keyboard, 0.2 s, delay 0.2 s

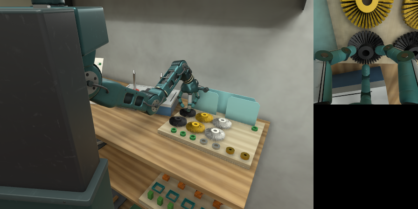R 174 496 949, 0 100 0, -89 0 -45, 46, tips 0 -31 152, 27 16 152, -27 16 152. Base. Camera 1366, 0 45 89, 100 0 0

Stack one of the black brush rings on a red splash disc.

> f2
